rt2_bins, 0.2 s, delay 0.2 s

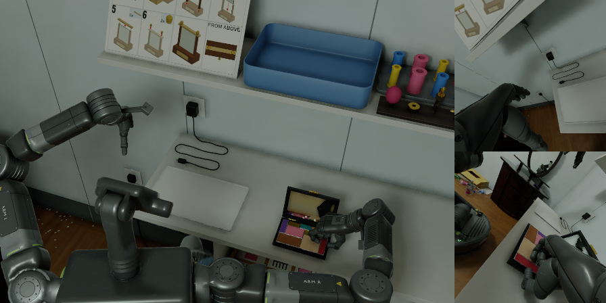R 328 -530 11, 4 13 -99, 36 92 14, 10, tips 17 29 107, 17 65 108, 6 44 74, -10 39 65, -21 39 59. L 503 48 323, 0 0 -100, -100 0 0, 96, tips 15 12 123, 21 -106 124, 4 -106 125, -13 -107 122, -28 -104 102. Camera -554 -212 1255, 73 -2 -69, -3 -100 -1

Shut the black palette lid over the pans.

0 138 135 159 123 129 128 226 128 127 128 128 129 128 128 128 128 128 128 128 128 128 128 128 128 128 128 128 128 0 128 128 128 128 128 128 128 128 128 128 128 128 128 128 128
